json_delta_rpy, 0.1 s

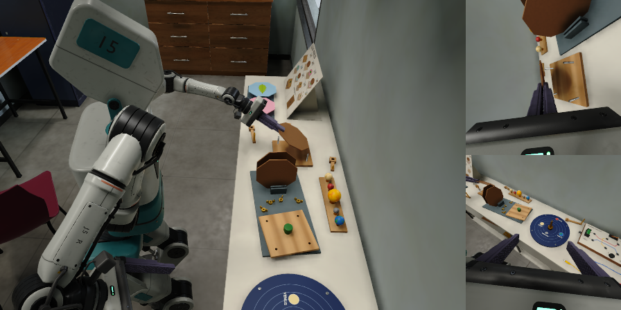R 184 -479 325, 73 18 -66, 21 -98 -2, 128. L 644 264 135, 77 -42 -48, -49 10 -87, 3. Base. Camera 249 -797 986, 13 74 -67, 98 -18 -1

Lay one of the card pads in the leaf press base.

{"left": {"position": {"x": 1.6, "y": -1.8, "z": -8.4}, "grip": 0.00}}
